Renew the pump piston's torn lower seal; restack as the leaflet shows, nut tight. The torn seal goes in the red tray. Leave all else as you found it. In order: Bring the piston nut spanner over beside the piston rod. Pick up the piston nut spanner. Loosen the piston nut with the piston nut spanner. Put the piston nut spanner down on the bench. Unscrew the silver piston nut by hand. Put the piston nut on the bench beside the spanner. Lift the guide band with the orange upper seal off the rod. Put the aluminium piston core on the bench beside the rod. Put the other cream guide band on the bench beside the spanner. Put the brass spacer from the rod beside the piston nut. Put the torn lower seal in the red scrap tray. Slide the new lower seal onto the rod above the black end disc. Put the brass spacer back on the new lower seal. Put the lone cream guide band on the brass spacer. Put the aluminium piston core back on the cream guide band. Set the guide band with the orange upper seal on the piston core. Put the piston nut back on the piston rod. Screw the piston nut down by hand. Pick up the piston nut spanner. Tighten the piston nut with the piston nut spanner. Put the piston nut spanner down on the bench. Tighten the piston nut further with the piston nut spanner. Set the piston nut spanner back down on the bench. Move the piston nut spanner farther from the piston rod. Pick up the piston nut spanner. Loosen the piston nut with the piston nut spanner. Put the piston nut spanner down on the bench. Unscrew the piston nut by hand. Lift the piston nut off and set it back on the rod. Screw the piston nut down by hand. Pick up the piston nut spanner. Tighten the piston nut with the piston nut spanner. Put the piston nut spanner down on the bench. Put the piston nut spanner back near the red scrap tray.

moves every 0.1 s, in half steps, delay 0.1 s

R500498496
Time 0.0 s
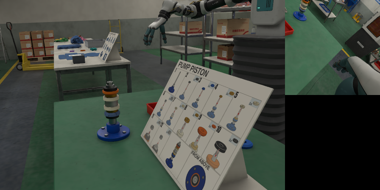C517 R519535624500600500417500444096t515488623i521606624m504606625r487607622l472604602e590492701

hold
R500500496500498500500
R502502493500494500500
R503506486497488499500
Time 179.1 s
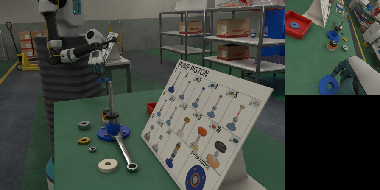C517 R447571565514599501507500400032t514513624i516576625m507545563r490543556l478541551e372550626

B471464523
B472466522
B473466522
B474468521
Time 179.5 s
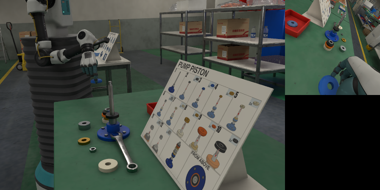C517 R440571561514599502512500401032t514513624i516576625m507545563r490543556l478541551e363550618

B475469520
B476471519
B477471518
Rt502511499i500491499 B478473517
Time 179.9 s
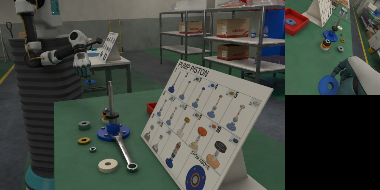C517 R433571556513599502518500402032t514513624i516576625m507545563r490543556l478541551e352550609

B479474516
B481476516
B482478515
B483479514
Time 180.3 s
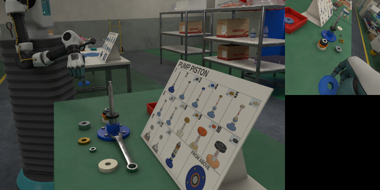C517 R428571552513599503523500403032t516513624i515576625m507545563r490543556l478541551e344550600

B484481512
B485482511
B487484510
B488486509
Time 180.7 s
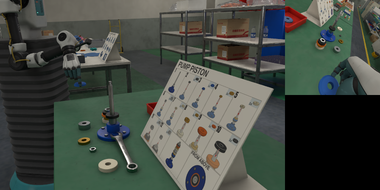C517 R424571548513599504526500403032t516513624i515576625m507545563r490543556l478541551e339550594

B490488508
B491489507
B493491506
Rt500510499i501490498 B494493505
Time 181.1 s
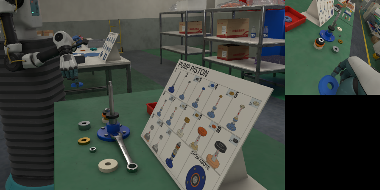C517 R421571546513599504528500404032t516513624i515576625m507545563r490543556l478541551e334550589

R501498502 B495495504
B497496502
hold
B499498502
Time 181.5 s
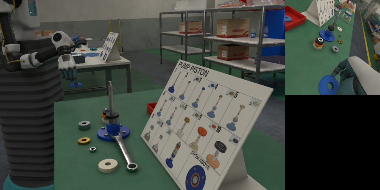C517 R420571545513599504529500404032t515513624i515576625m507545563r490543556l478541551e333550587

B497495506
B493490511
B490485516
B487481521
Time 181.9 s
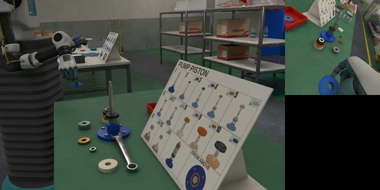C517 R421571545513599504532500405032t515513624i515576625m507545563r490543556l478541551e332550584

B485476525
B482472529
B480468533
B478465537
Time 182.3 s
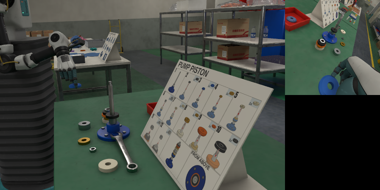C517 R420571542513599505538500407032t515513624i515576625m507545563r490543556l478541551e329550577

B477463539
Rt499510499i501490499 B476462541
B475459544
B475459544
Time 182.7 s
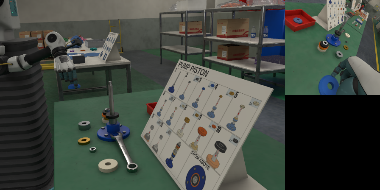C517 R420571539512599507550500413032t514513624i515576625m507545563r490543556l478541551e325550560

B475459543
B475459543
B476460542
B477462541
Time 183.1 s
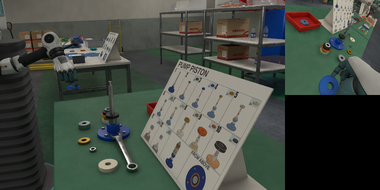C517 R420571535511599508559500419032t514513624i515576625m507545563r490543556l478541551e324550549

B478465538
B480468534
B482471530
B484475527
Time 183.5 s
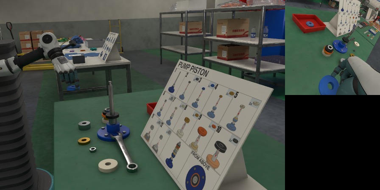C517 R421571533510599509567500426032t514513624i515576625m507545563r490543556l478541551e324550535

B487480522
B490484517
B493489512
B495494507
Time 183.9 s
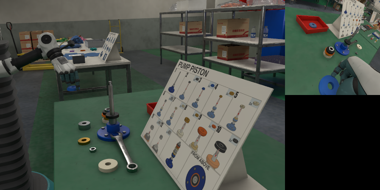C517 R421571531510599510571500430032t514513624i515576625m507545563r490543556l478541551e325550527

B498497503
B500495500
B501489500
B500481500
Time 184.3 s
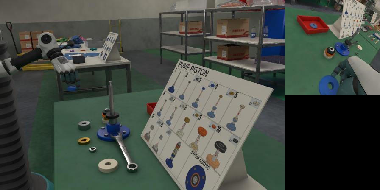C517 R421570531510599510572500430032t514513624i515576625m507545563r490543556l478541551e325550525

B500474501
B500468501
B500463502
B500458502
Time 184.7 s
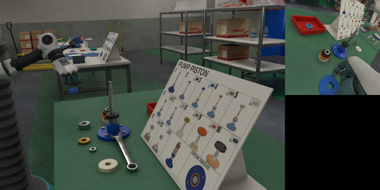C517 R426571520510599510572500430032t514513624i515576625m507545563r490543556l478541551e329550516

B500454502
B501451502
Rt501510499 B501448502
B500446502
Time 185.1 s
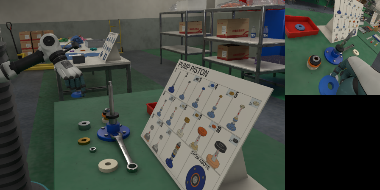C517 R434571503509599510572500431032t514513624i515576625m507545563r490543556l478541551e336550499

B500444502
B500444502
B501444502
B500445502
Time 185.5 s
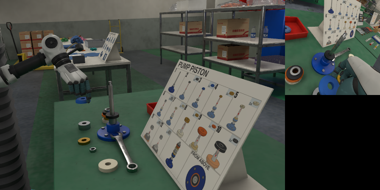C517 R443571483509599510573500431032t514513624i515576625m507545563r490543556l478541551e345550479

B500449502
B500451502
B501455502
B501459502
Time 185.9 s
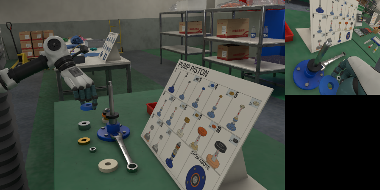C517 R452571464509599510573500432032t514513624i515576625m507545563r490543556l478541551e354550460

B500464502
B500469501
B500475501
B500482501
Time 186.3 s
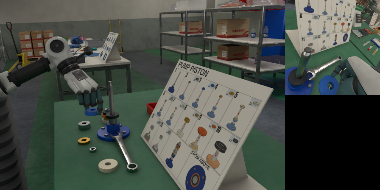C517 R458571452509599510573500432032t514513624i515576625m507545563r490543556l478541551e360550446

B500489501
hold
hold
hold
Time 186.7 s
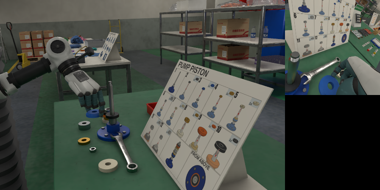C517 R459571449509599510574500432032t514513624i515576625m507545563r490543556l478541551e363550441

hold
hold
hold
hold
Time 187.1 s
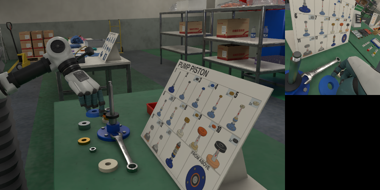C517 R459571449509599510573500432032t514513624i515576625m507545563r490543556l478541551e363550441

hold
hold
R501480508500492500500t502510499
R504458516499480498500
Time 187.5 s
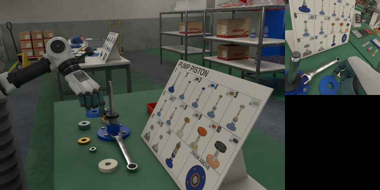C517 R459571449509599510574500432032t514513624i515576625m507545563r490543556l478541551e363550441

R510424531499464498500
R511400545499450498500
R520390563501442497500
R528400573502440495500
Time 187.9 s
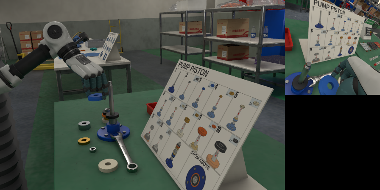C517 R461556455508599512589499453032t515513624i515576625m507545563r490543556l478541551e367549441

R542430574502446495500
R548460563502456495500
R537492539501474497500
R518506519502488499500
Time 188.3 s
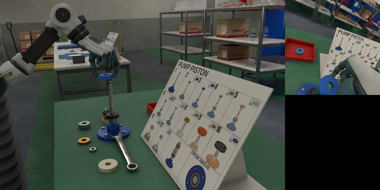C517 R469544468506599515599496485032t515513624i515576625m507545563r490543556l478541551e379546447

R505508507
hold
hold
hold
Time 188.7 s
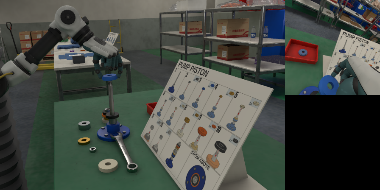C517 R471546469505599516599497488032t515513624i515576625m507545563r490543556l478541551e381545448

Rt499510499
R498498501
R498500501
R497502499499500498500
R497506499
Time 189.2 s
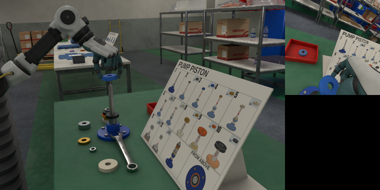C517 R471546469506599516599496488032t514513624i515576625m507545563r490543556l478541551e380545447

R496512501
R496518501
R497522503
R498522501
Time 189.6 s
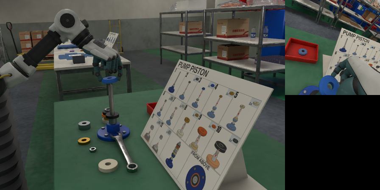C517 R471549469506599516599496488032t514513624i515576625m507545563r490543556l478541551e378546447

R498526501502500499500
R498530501504500500500
R499534498515498500500
R498540494532498498500
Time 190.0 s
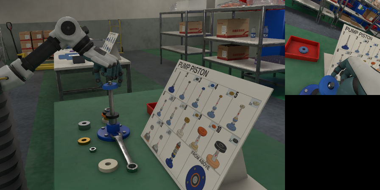C517 R471554469506598517599496488032t514513624i515576625m507545563r490543556l478541551e376547445

R497544493542498498500
R497546493547500499500t502511499
R499552496537500501500
R497560499522500500500
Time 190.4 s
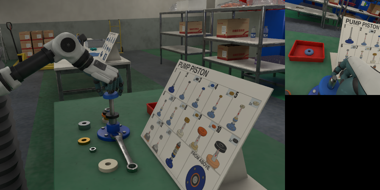C517 R471564469506590544599499489033t514513624i515576625m507545563r490543556l478541551e370546424

R499562503
R499556503504500499500
R499542503t500505500i500495500
R499524503500500500500t501500500i501500500
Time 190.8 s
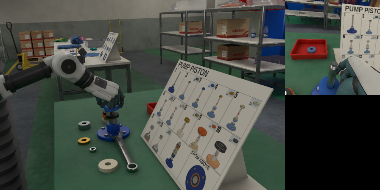C517 R471574469506587549599500489033t514513624i515576625m507545563r490543556l478541551e367546424

R499512503t500498500i500502500
Rt500495500i500504500
Rt500490500i500511500m500499503r500499502l500499502
Rt500492500m500499507r500497503l501497503
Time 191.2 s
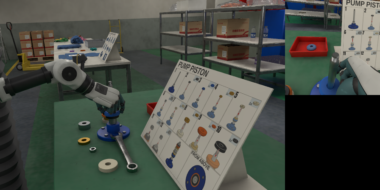C517 R471578469506587550599500489036t515511624i515579626m507545563r490543556l478541551e366546425

Rt500497500i500505500m500498507r500499505l501499505
Rt500501500m500500506r500499503l500499503
Rm500500505r500500502l500500502
Rr500500502l500500502
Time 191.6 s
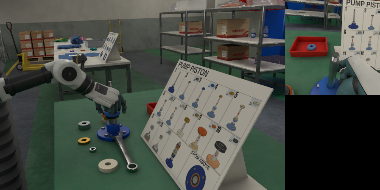C517 R471578469506587549599500489046t515505624i515588626m507543571r490541561l478539556e366546425

R499490498r500500502
R497480493r500500502l501500502
R495460481r500500502
R490448469498500501500r500500502l500500502
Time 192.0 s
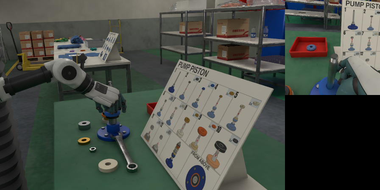C517 R471577468506587549599500489045t515505624i515588626m507543574r490541563l478539558e366546424

R477454464492498501500r500500502
R462476463484498502500t500505500i500496500r500499502l500500501
R438516468474496504500
R422548477465496503500
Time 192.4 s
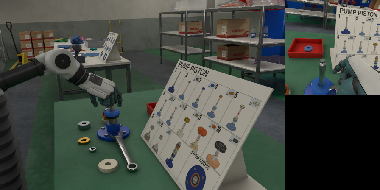C517 R467569461505589545599500489044t515506624i515587626m507543574r490541566l478539560e365543413

R414568482461496505500
R419568484463498504500t501506500i501494500m500500498r500501498l501500498
R439552487471498503500t500501500i500499500m499500500r500501500l501500500
R460536492479498502500t500506500i500494500m500500499r500500499l500500499
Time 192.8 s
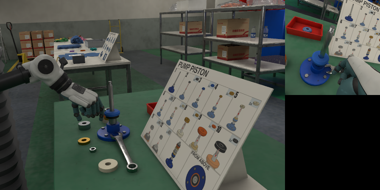C517 R451581455502597523600500492037t515511624i515582626m507543573r490540566l479539559e351546419

R481516497t500498500i500502500m500500502r500500501l500500501
Rm500500501
Rt500497500r500500501
hold
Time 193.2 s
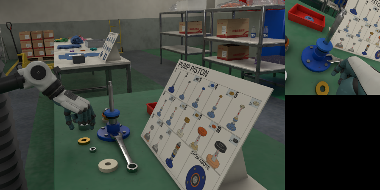C517 R446586454501599514600500492035t515512624i515582626m506543574r490540566l479539559e345547423

hold
hold
hold
R501498504
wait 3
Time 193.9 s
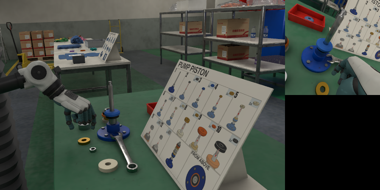C517 R446586454501599514600500492037t515511624i515583626m506543574r490540566l479539560e345547423

R499506503
R500518504
R500536504
R500548504
R500548504
